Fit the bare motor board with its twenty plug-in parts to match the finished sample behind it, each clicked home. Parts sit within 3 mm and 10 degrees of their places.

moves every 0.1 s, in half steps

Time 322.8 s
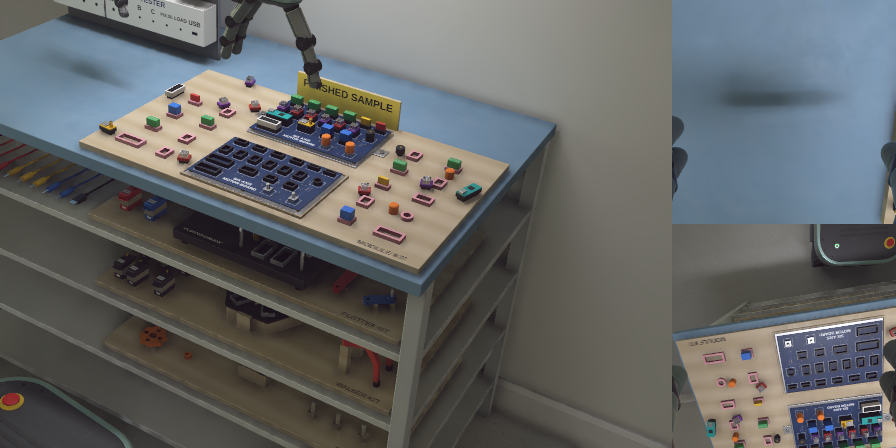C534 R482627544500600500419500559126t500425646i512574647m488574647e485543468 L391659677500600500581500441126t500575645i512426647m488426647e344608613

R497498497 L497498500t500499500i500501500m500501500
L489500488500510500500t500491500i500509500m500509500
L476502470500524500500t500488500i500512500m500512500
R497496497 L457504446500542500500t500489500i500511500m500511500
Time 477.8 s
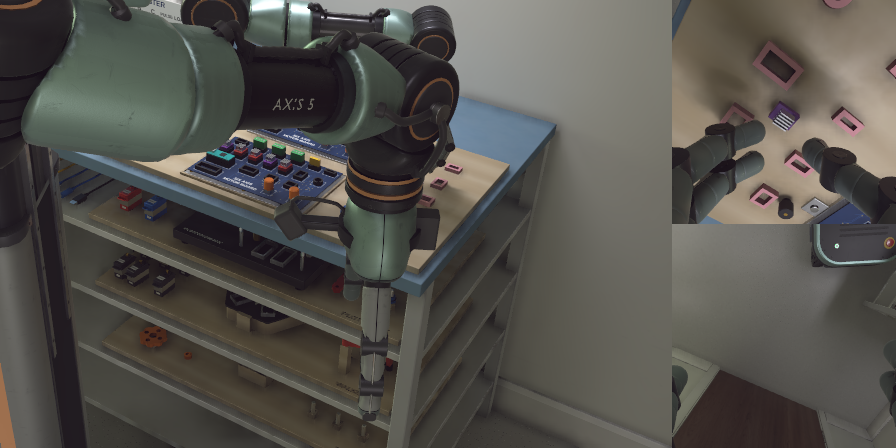C534 R510627401500600500500500600126t500425646i512574647m488574647e450544354 L541683579504599515400505494024t500521645i512480646m488480646e460615567

L501508501499538499500t500501501i500500501m500501501
L501516501499536499500t500496499i500503499m500503499
L500514503500524500500t500502501i500499501m500499501
L499506501i500499500
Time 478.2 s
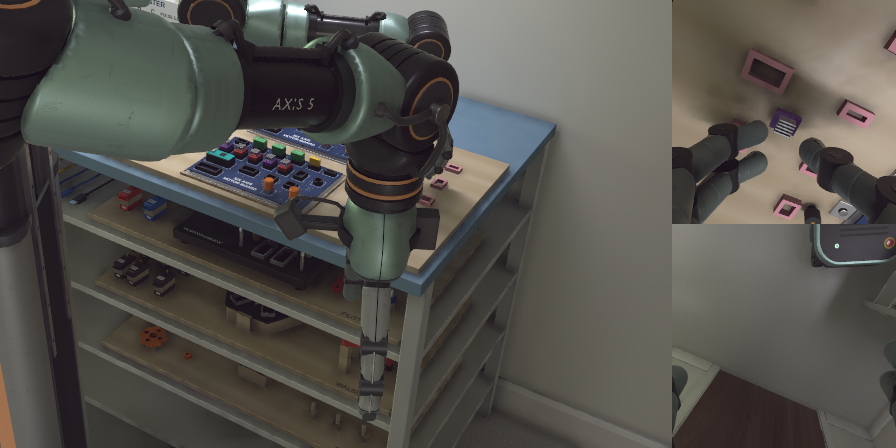C534 R510627401500600500500500600126t500425646i512574647m488574647e450544354 L542685579507599514401505515021t500519645i512481646m488481646e459615568

hold
hold
L499500499
L499502499
L497508500
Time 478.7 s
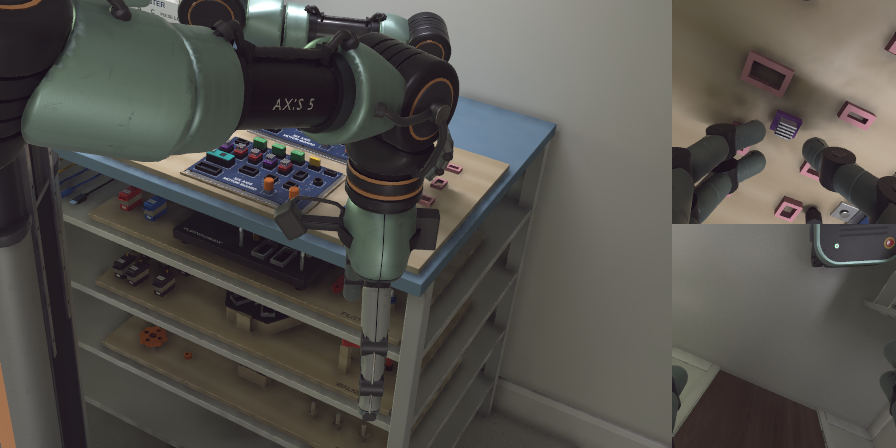C534 R510627401500600500500500600126t500425646i512574647m488574647e450544354 L542686578507599514401505515024t500521646i512480646m488480647e459615568

L497514500
L497518500
L499520501
L499518501
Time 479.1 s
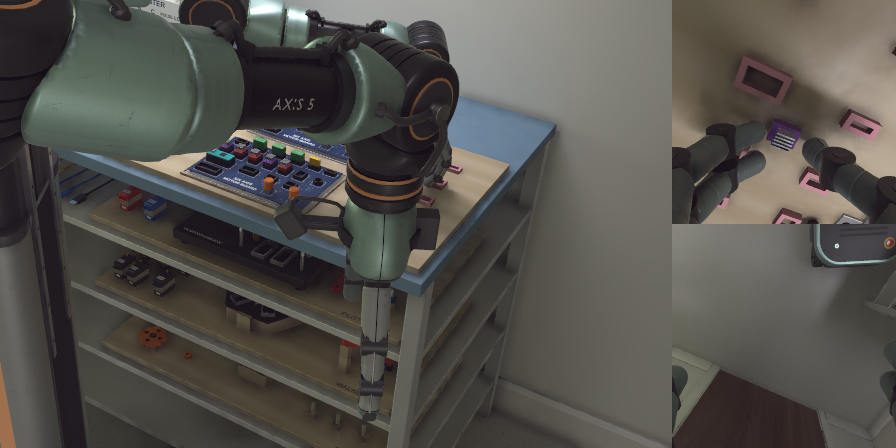C534 R510627401500600500500500600126t500425646i512574647m488574647e450544354 L542689578507599514401505515024t500521646i512480646m488480647e460615567

L499514501
hold
hold
L499500501500502500500t500496500i500504500m500505500
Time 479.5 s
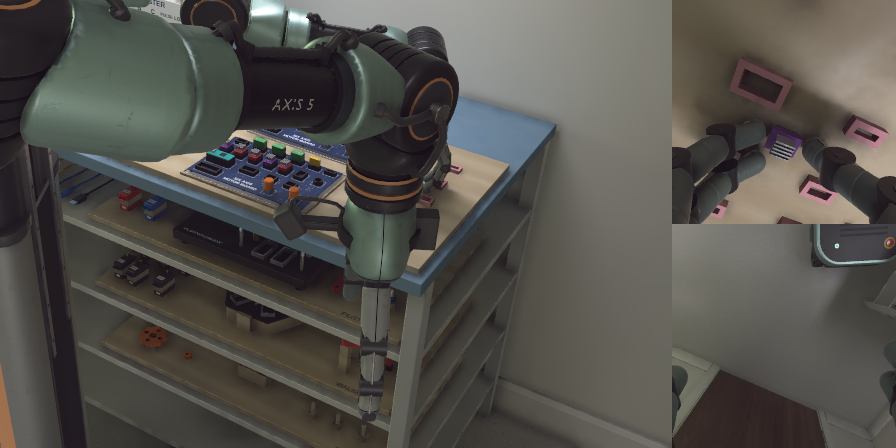C534 R510627401500600500500500600126t500425646i512574647m488574647e450544354 L542691578507599514401505515024t500521645i512480646m488480647e460615567

Lt500495500i500505500
L500500503t500495500m500506500
Lt500495500i500505500m500504500
L499500501500498497500t500495498i500504499m500504499
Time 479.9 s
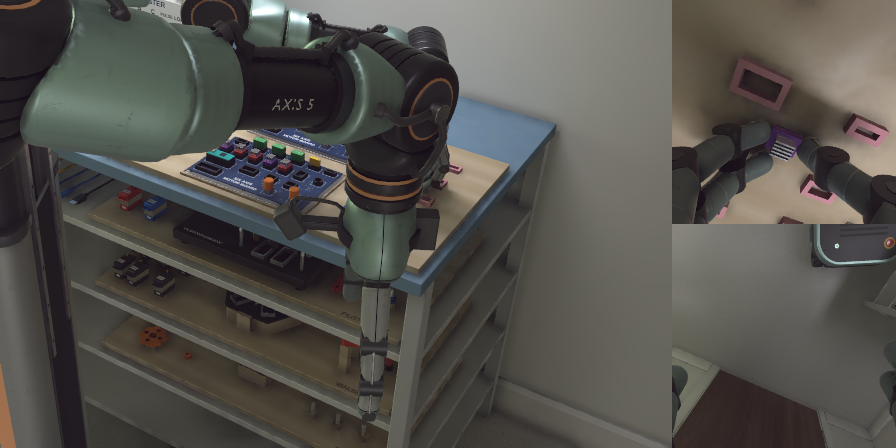C534 R510627401500600500500500600126t500425646i512574647m488574647e450544354 L542691578507599514401505515015t500517646i512483647m488486647e460615567

Lt500484493i500512495m500511495
Lt500477487i500519491m500517491
Lt500482491i500518492m500512494
L499494501t500484493i500521492m500507498
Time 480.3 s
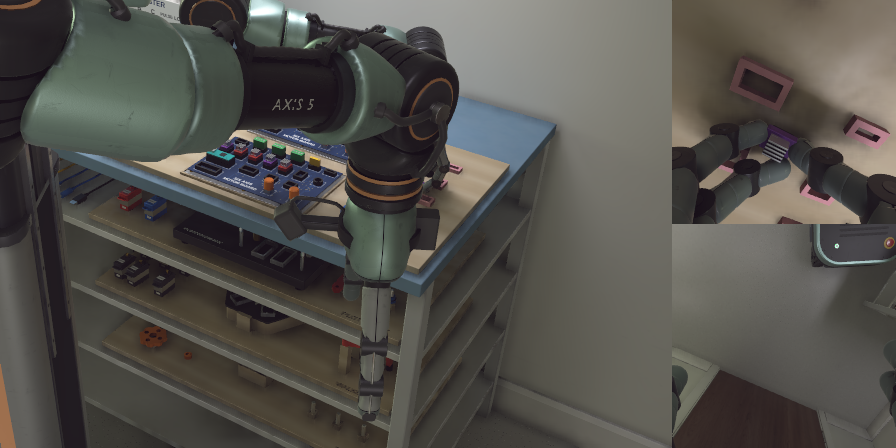C534 R510627401500600500500500600126t500425646i512574647m488574647e450544354 L542691578508599514401506515004t500511643i512482647m488498641e460616567

L499486501t500486494i500523491m500501501
L499468501
L495454503500504500500t500486494i500521492
L482452502500518500500t500488495i500517494m500499501
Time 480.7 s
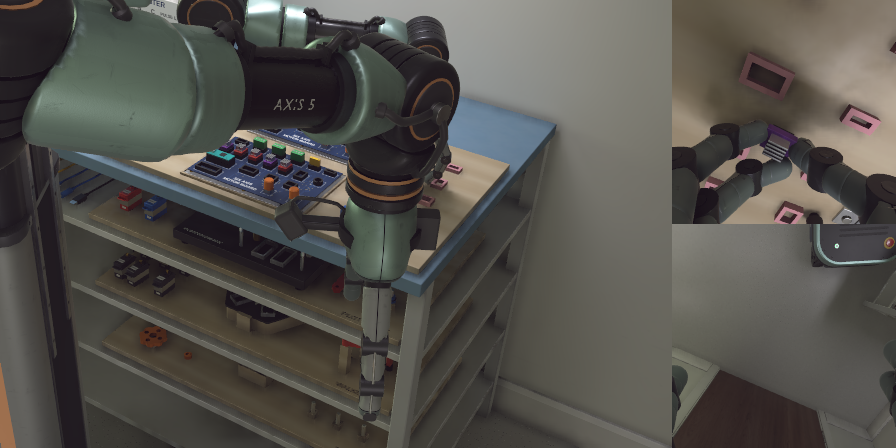C534 R510627401500600500500500600126t500425646i512574647m488574647e450544354 L542686579508599514401506515005t500512644i512482647m488498642e458616568

L460464502499534501500t500489496i500516494m500498501
L436476502500556500500t500491496i500516494m500497501
L418484504500574500500t500492497i500515495m500497501
L402490504500588500500t500494497i500514495m500497501
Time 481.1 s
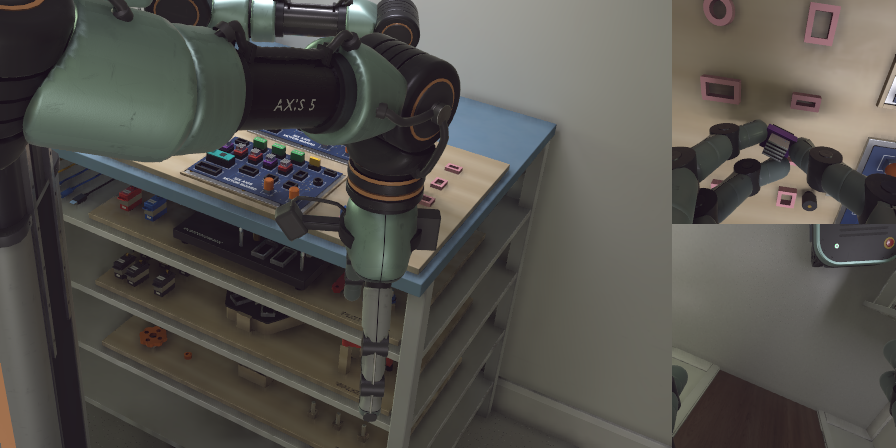C534 R510627401500600500500500600126t500425646i512574647m488574647e450544354 L531680579512599510413506550006t500512644i512481647m488497643e444615574

L400494504499594499500t500494498i500513495m500497501
L397500501497596500500t500495498i500514495
L395502503499598501500i500516494m500499500
L404504502500592500500t500493497m500501500
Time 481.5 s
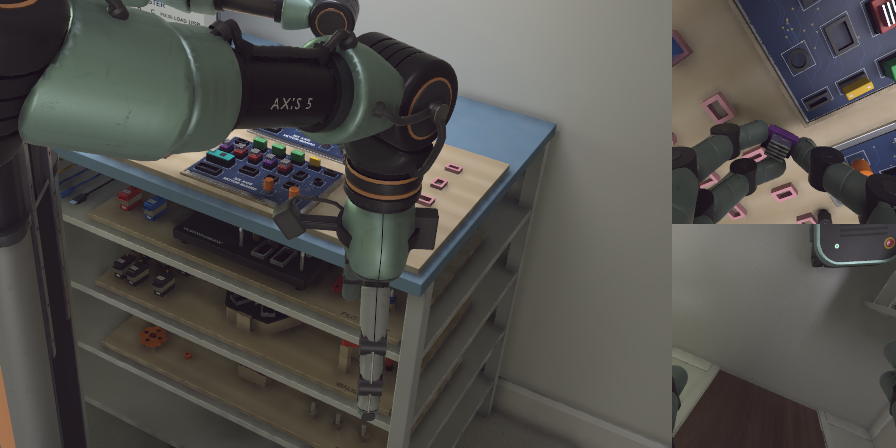C534 R509627401500600500500500600126t500425646i512574647m488574647e450544354 L510679578516599500463506593008t500513645i512482647m488494644e423606587

L411506503500584500500
L428508502499570501500t500491497m500502500
L450512501499548501500
L473520500500526500500t500495498i500512496m500498501
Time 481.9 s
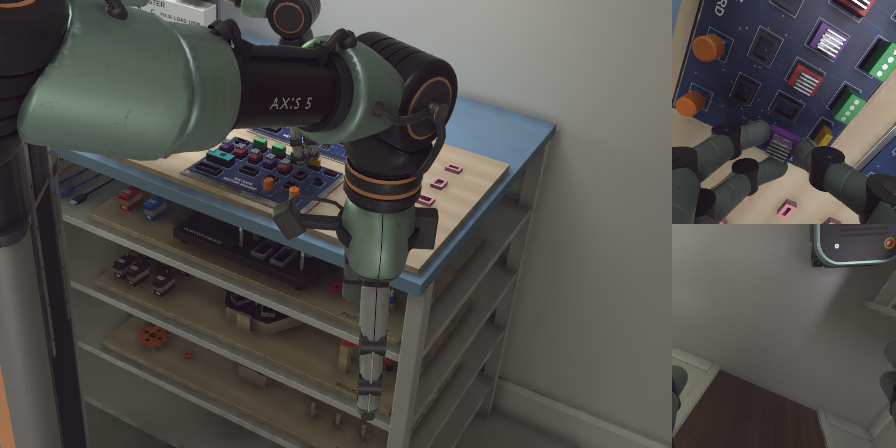C534 R509627401500600500500500600126t500425646i512574647m488574647e450544354 L495681578514599492511506599007t500514645i512483647m488496644e414597596

L489526501i500510497
L497522500t500496499m500497501
L500514500t500497499i500509497m500497501
L500506500t500498499i500508497m500497501
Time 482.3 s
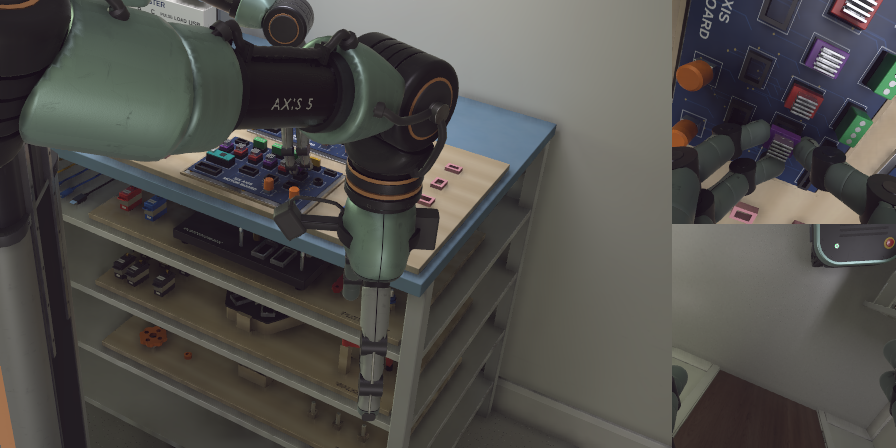C534 R510627401500600500500500600126t500425646i512574647m488574647e450544354 L494686578513599492515506599010t500515646i512483647m488493644e413599594

L499502501i500507498m500497501
hold
Lt500495499i500507498m500499500
Lt500494498i500508497m500501499
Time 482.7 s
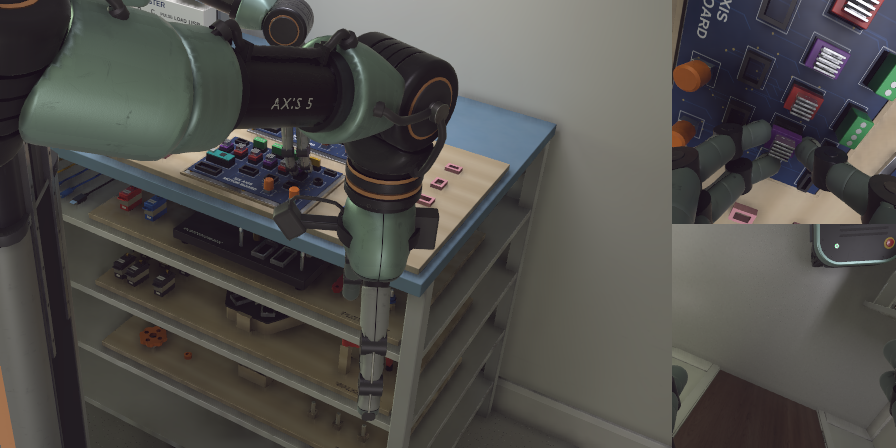C534 R510627401500600500500500600126t500425646i512574647m488574647e450544354 L494686578513599492515506599012t500516646i512484647m488490645e413599593

L499500501497502500500
L501502501496504502500m500501500
L504506501
L506508500
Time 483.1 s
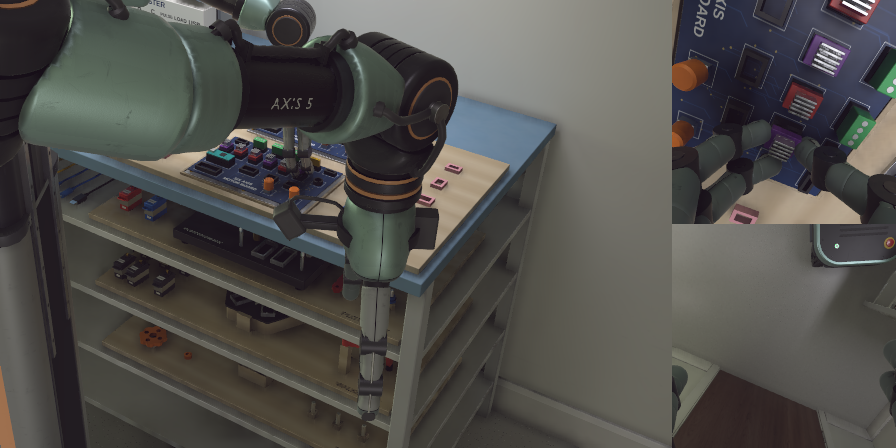C534 R510627401500600500500500600126t500425646i512574647m488574647e450544354 L495687578512599490517508598011t500515646i512484647m488491645e414599594

L503508500
L500504500
hold
hold
L499500501t500498499i500504499
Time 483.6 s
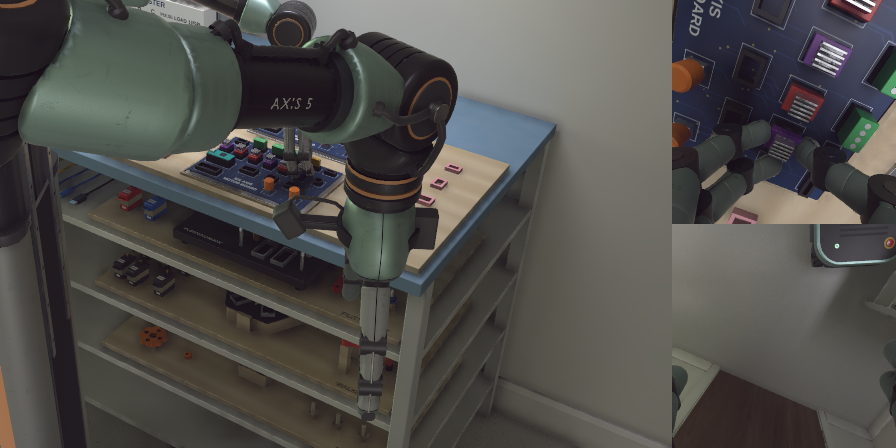C534 R509627401500600500500500600126t500425646i512574647m488574647e450544354 L495688578512599490517508598011t500515645i512484647m488492645e415600593

L499502501t500499500i500501500
Lt500501500i500498500m500498500
L497498500t500503500i500497500m500497500
L497482500t500504500i500496500m500495500
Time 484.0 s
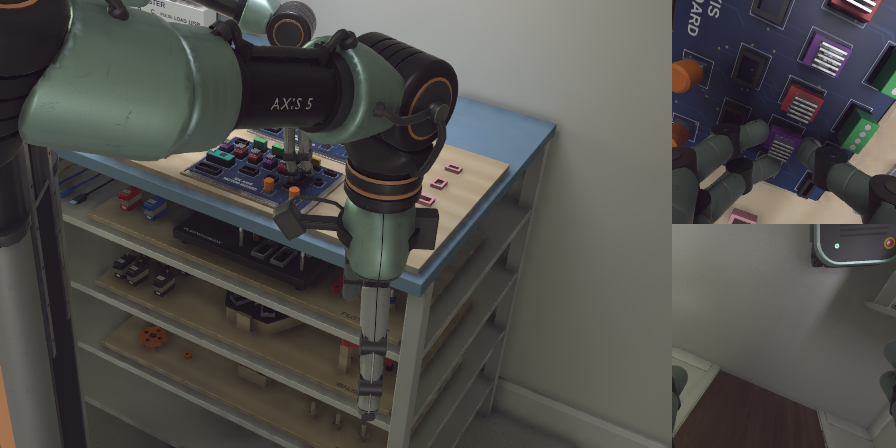C534 R510627401500600500500500600126t500425646i512574647m488574647e450544354 L495688578513599490517508598014t500517646i512482647m488490645e414600593

L496468499500500503500
L494468489501500514500i500500499m500494501
L489480479500500527500i500501500m500495501
L493490475498500523500m500495501
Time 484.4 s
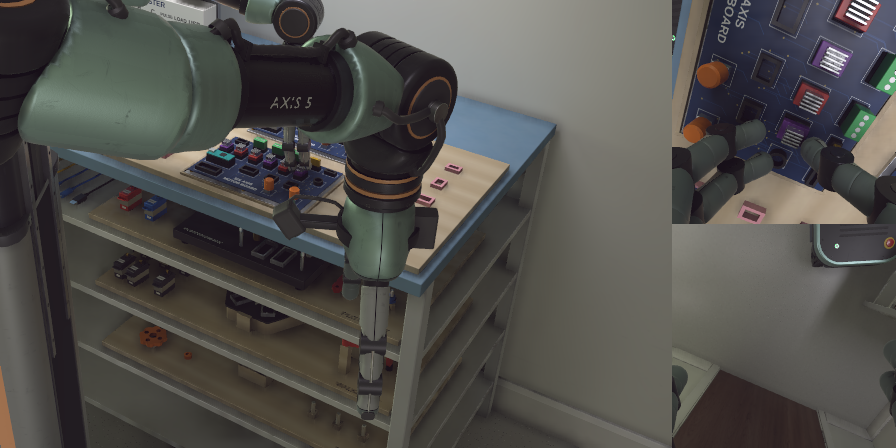C534 R509627401500600500500500600126t500425646i512574647m488574647e450544354 L493683576504599490516509598021t500520646i512480646m488485646e416601593

L495498479495500512500
L495506488
L496512496
L497520500
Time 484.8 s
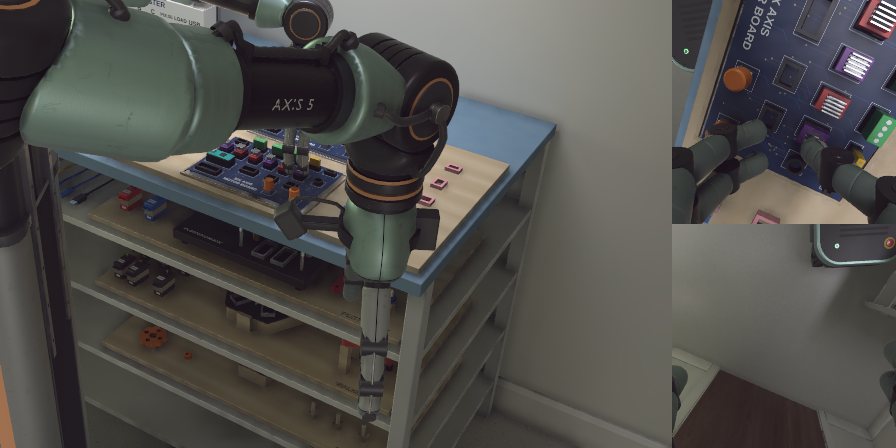C534 R510627400500600500500500600126t500425646i512574647m488574647e450544354 L493683573499599488516512598021t500520645i512480647m488482646e418603590

L497528503
L499528501t500502501
hold
Lt500505504
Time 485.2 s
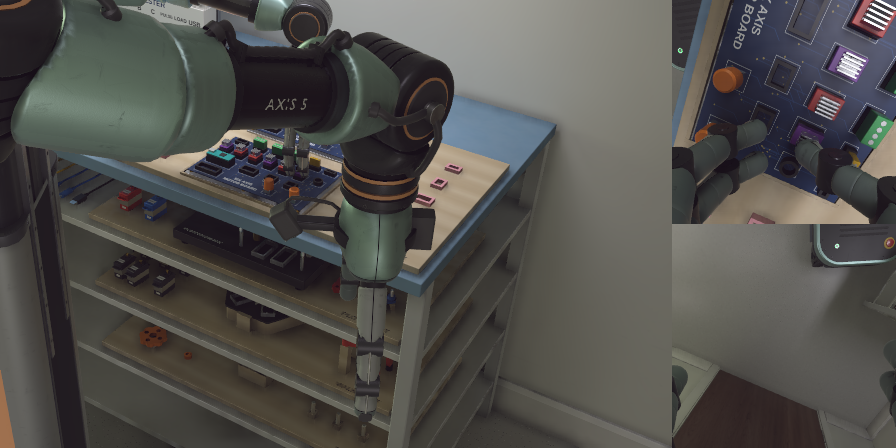C534 R509627400500600500500500600126t500425646i512574647m488574647e450544354 L493684574499600490516510598018t500516642i512480647m488482646e418604589

Lt500506505
L496520496t500507505
L497504497497500500500t500508506
L499490501500498500500t500509505
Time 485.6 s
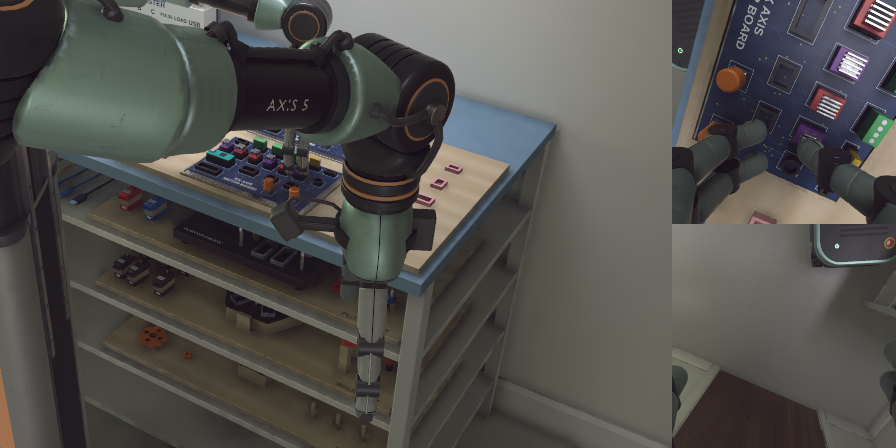C534 R509627400500600500500500600126t500425646i512574647m488574647e450544354 L493683574499600490516510598020t500518646i512480647m488482646e418604589

L503486500500486500500t500508504
L507484495500468500500t500507502
L511486485500446500500t500498499
L514490478501430499500t500496498m500499501
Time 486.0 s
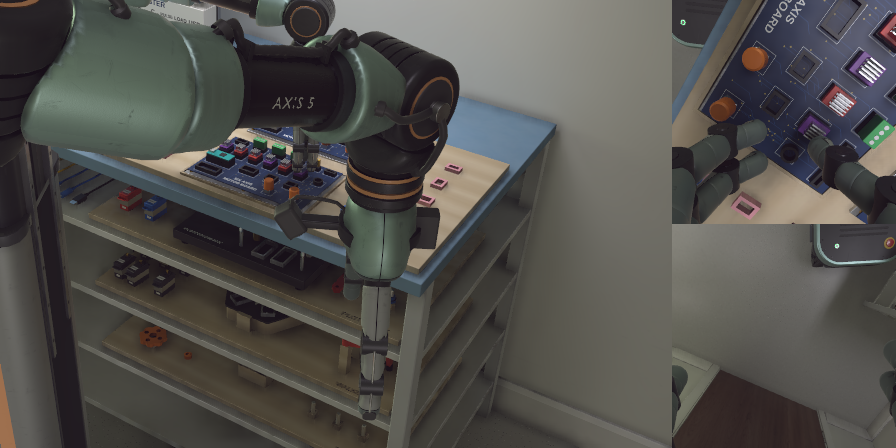C534 R510627401500600500500500600126t500425646i512574647m488574647e450544354 L495681572502600491489509599026t500524648i512480647m488482646e418604589

L518492474503420500500t500495498
L520494472501410501500t500497498
L520496472501408501500
L520496472503410503500
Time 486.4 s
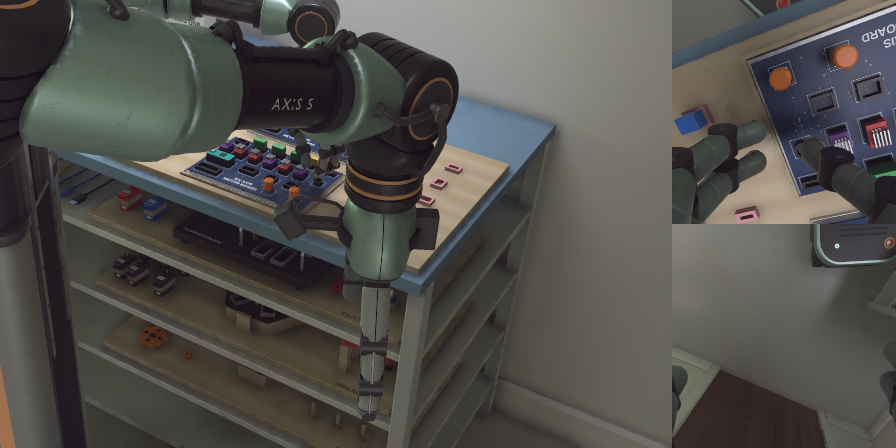C534 R510627400500600500500500600126t500425646i512574647m488574647e450544354 L499680567505600495433507574022t500520646i512480647m488481647e418608579

L521496473503408503500
L521498473500406503500
L521500473500406503500
L520500472500408503500
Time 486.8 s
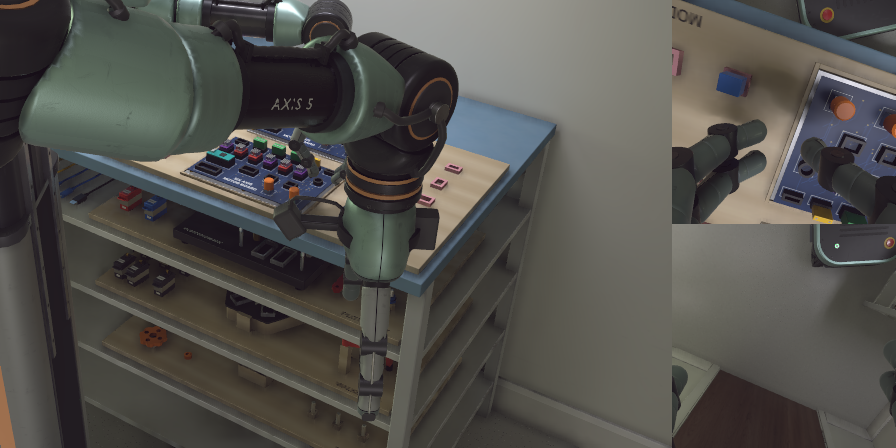C534 R510627401500600500500500600126t500425646i512574647m488574647e450544354 L504679561505600499402505518022t500520645i512480647m488481647e422613568

L521500473500410503500
L521502473500408503500
L521502473499408504500
L521502473497410503500
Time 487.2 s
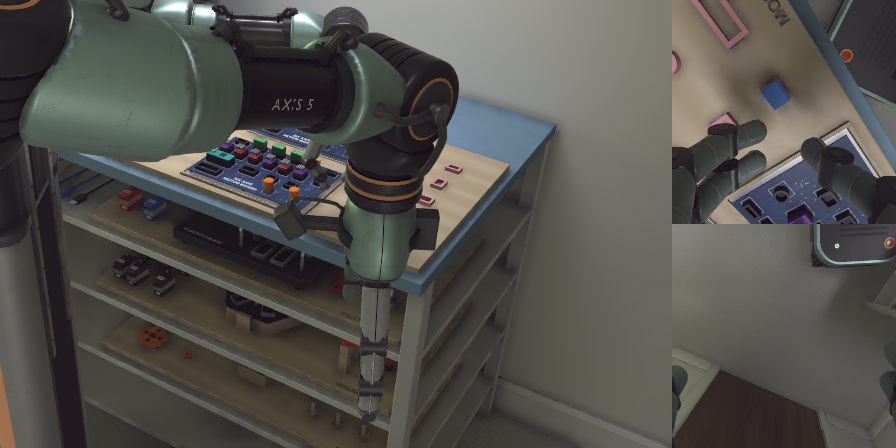C534 R510627400500600500500500600126t500425646i512574647m488574647e450544354 L509680555502600501410502456022t500520645i512480647m488481647e427616557

L520504475499412501500
L517506478499420501500
L513508482499436501500
L508510488499454501500
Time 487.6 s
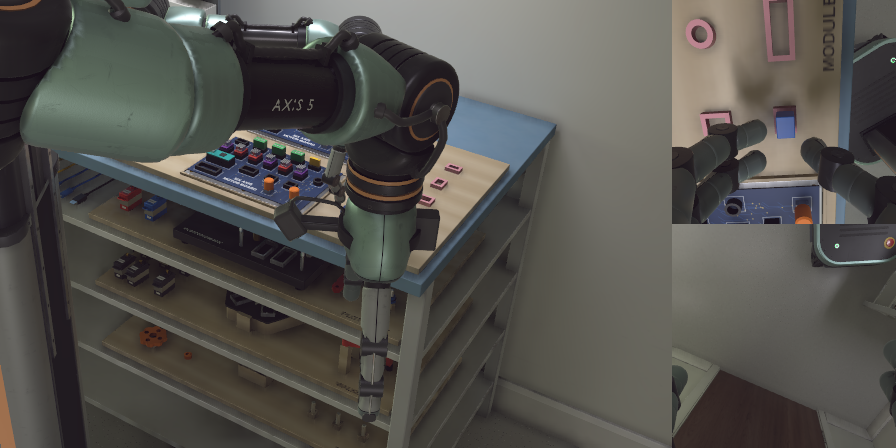C534 R510627400500600500500500600126t500425646i512574647m488574647e450544354 L512682551500600500444500417022t500520645i512480647m488481647e433617551

L504514496497476500500
L500518500499490499500
hold
hold
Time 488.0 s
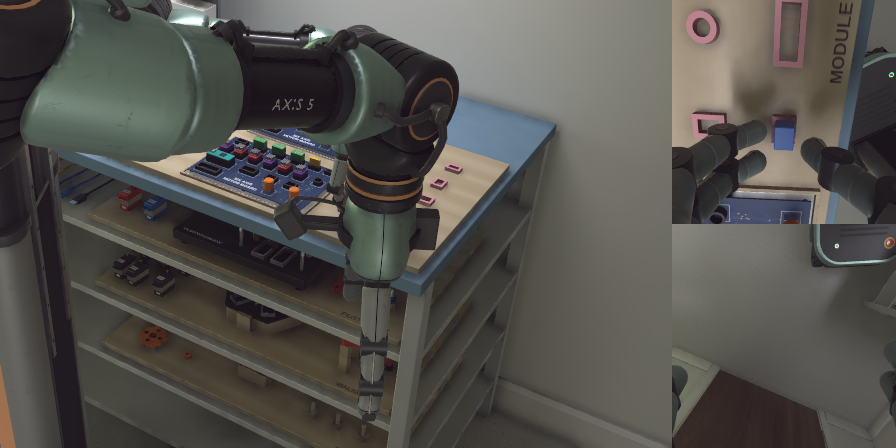C534 R510627401500600500500500600126t500425646i512574647m488574647e450544354 L513684550500600500450500413022t500520645i512480647m488481647e433617551

L499500501
hold
hold
L499504501
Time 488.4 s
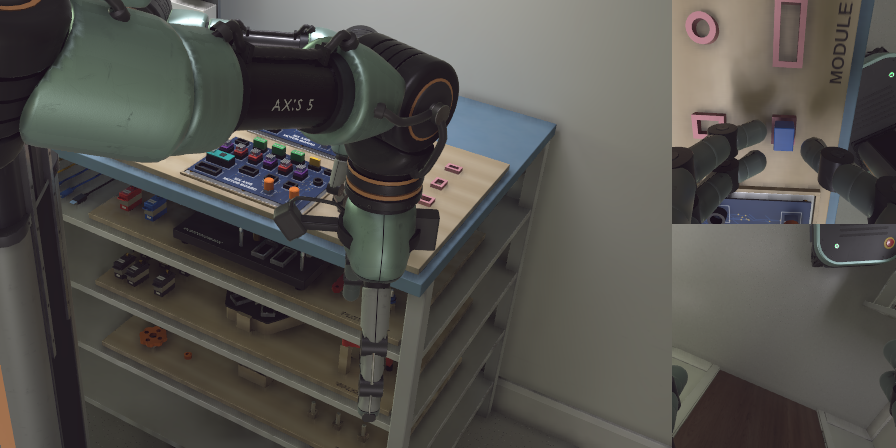C534 R510627400500600500500500600126t500425646i512574647m488574647e450544354 L513685550500600500450500413022t500520645i512480647m488481647e433617551

L499512501
L497518500
L497520500
L499516501
